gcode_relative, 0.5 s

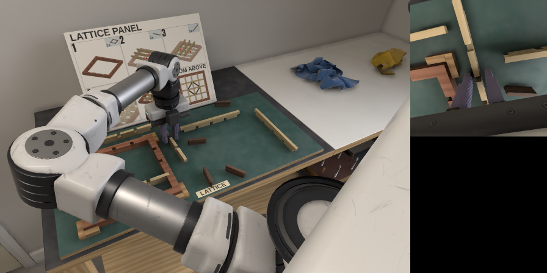R 710 -159 31, 0 0 -100, -29 -96 0, 22. Camera 233 204 567, 51 -55 -67, -72 -69 2

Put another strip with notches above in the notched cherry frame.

G91 G1 X0.5 Y-0.1 Z-0.3 A0.0 B0.0 C0.0 S3.2
